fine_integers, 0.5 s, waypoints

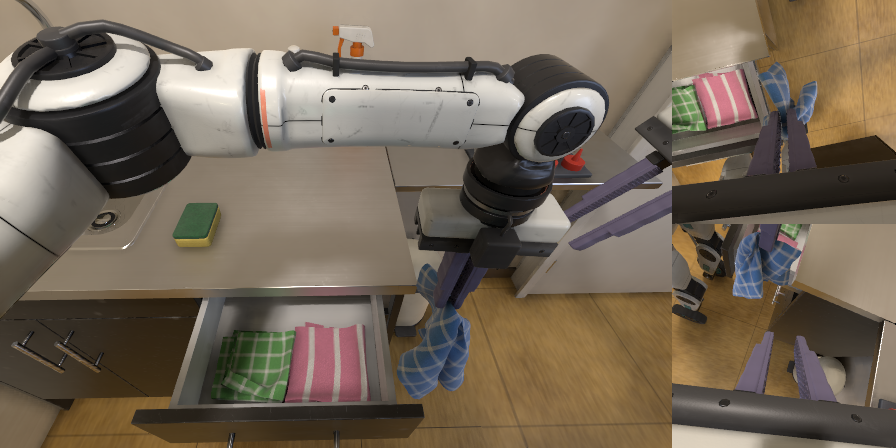R 439 -325 1062, 7 50 -86, 97 18 18, 28. L 369 -149 1007, 0 0 -100, -7 -100 0, 9. Base. Head 0 46. Camera 151 0 1371, 70 0 -72, 0 -100 0
43942,-32498,106162,-17401,-21942,-6536,2833,36874,-14941,100731,-31375,1084,70,921,0,0,0,8,8008

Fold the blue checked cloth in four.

43942,-32490,106165,-17451,-21831,-6630,2833,36705,-15213,100524,-31396,992,-65,616,50,-6,0,8,7992
